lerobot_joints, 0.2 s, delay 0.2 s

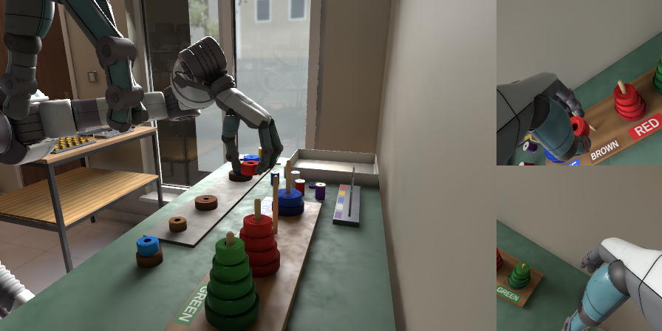R joints 136 46 -61 97 73 -101 45, 785 -230 1214, 0 0 -100, 100 0 0, 119, tips 21 -14 152, 30 130 154, 6 130 155. L joints 129 47 -75 102 67 -85 53, 824 181 1039, 0 0 -100, -100 1 0, 37, tips 22 -28 153, 30 -84 154, 5 -87 155. Torso joints 292. Base. Camera 1054 -468 1246, -32 90 -29, 94 33 -1
{"right_j1.pos": 135.8, "right_j2.pos": 45.8, "right_j3.pos": -61.1, "right_j4.pos": 96.7, "right_j5.pos": 72.5, "right_j6.pos": -100.7, "right_j7.pos": 44.6, "right_grip.pos": 100, "right_thumb_x.pos": 21.3, "right_thumb_y.pos": -13.6, "right_thumb_z.pos": 151.9, "right_index_x.pos": 29.9, "right_index_y.pos": 129.6, "right_index_z.pos": 153.6, "right_middle_x.pos": 5.8, "right_middle_y.pos": 130.3, "right_middle_z.pos": 154.5, "left_j1.pos": 129.4, "left_j2.pos": 46.8, "left_j3.pos": -75.0, "left_j4.pos": 102.2, "left_j5.pos": 66.5, "left_j6.pos": -84.8, "left_j7.pos": 52.9, "left_grip.pos": 31, "left_thumb_x.pos": 21.8, "left_thumb_y.pos": -28.2, "left_thumb_z.pos": 152.6, "left_index_x.pos": 30.0, "left_index_y.pos": -83.8, "left_index_z.pos": 154.2, "left_middle_x.pos": 5.3, "left_middle_y.pos": -86.8, "left_middle_z.pos": 154.9, "t1.pos": 291.5, "forward.pos": 0.0, "left.pos": 0.0, "turn_left.pos": 0.0}

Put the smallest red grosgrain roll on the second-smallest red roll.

{"right_j1.pos": 135.7, "right_j2.pos": 45.8, "right_j3.pos": -61.1, "right_j4.pos": 96.7, "right_j5.pos": 72.5, "right_j6.pos": -100.6, "right_j7.pos": 44.6, "right_grip.pos": 100, "right_thumb_x.pos": 21.2, "right_thumb_y.pos": -13.5, "right_thumb_z.pos": 151.9, "right_index_x.pos": 30.0, "right_index_y.pos": 129.5, "right_index_z.pos": 153.6, "right_middle_x.pos": 5.7, "right_middle_y.pos": 130.2, "right_middle_z.pos": 154.5, "left_j1.pos": 129.9, "left_j2.pos": 35.2, "left_j3.pos": -75.1, "left_j4.pos": 93.1, "left_j5.pos": 65.1, "left_j6.pos": -84.3, "left_j7.pos": 51.4, "left_grip.pos": 18, "left_thumb_x.pos": 21.7, "left_thumb_y.pos": -42.1, "left_thumb_z.pos": 150.7, "left_index_x.pos": 30.0, "left_index_y.pos": -77.8, "left_index_z.pos": 152.2, "left_middle_x.pos": 6.0, "left_middle_y.pos": -80.3, "left_middle_z.pos": 152.8, "t1.pos": 292.2, "forward.pos": 0.1, "left.pos": 0.0, "turn_left.pos": 0.0}
